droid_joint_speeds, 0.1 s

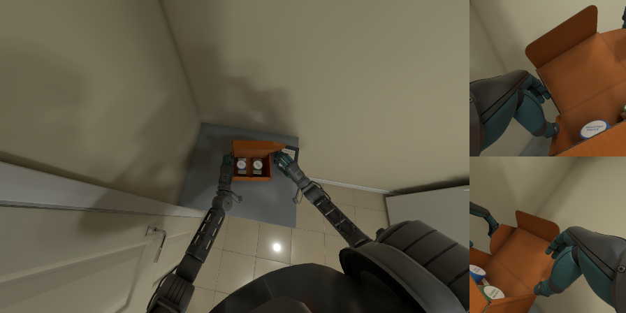R joints -38 21 5 93 -5 41 23, 370 -335 159, 82 19 -53, 51 14 85, 63, tips 15 8 125, 21 86 126, 4 85 126, -13 86 122. L joints 5 1 -51 65 48 27 -35, 480 -124 121, 65 -42 -63, -57 27 -78, 52, tips 15 -16 124, 21 -83 125, 4 -82 126, -12 -83 122. Torso joints 733. Base. Head -24 68. Camera 212 -23 912, 34 -15 -93, -41 -91 0

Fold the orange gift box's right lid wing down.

[-0.37, 0.45, 0.38, 0.59, 0.10, -0.66, 0.26, 0.13, 0.000, 0.000, 0.000, 0.000, 0.000, 0.000, -0.001, 0.014, -0.006, 0.000, 0.000, 0.000, 0.03, -0.03, -0.01, -0.06, -0.01, 0.02, 0.02, 0.27, -0.001, 0.019, 0.001, 0.000, 0.000, 0.000, 0.000, 0.000, 0.000, 0.000, 0.000, 0.000, -0.001, 0.000, 0.000, 0.00, 0.00, 0.00]
